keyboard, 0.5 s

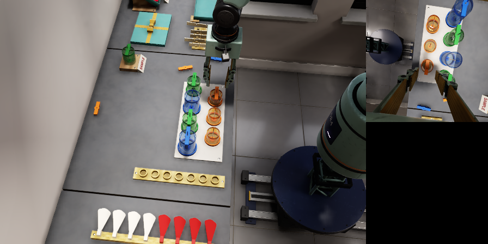R 139 1034 875, -1 100 0, -99 -1 11, 60. Base. Camera 1979, 0 84 55, 100 0 0

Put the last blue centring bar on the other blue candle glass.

> d5 f17 w104 e4 z29
